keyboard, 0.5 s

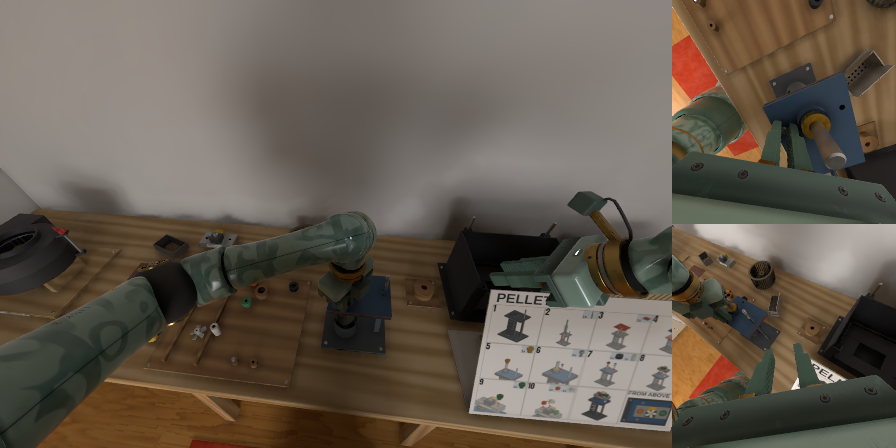R 283 349 261, -40 76 51, 79 0 62, 27. L 20 504 296, -1 100 0, 69 0 73, 10. Base. Camera 698, 0 67 74, 100 0 0

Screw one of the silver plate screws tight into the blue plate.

L> r1 w1 e62 x10
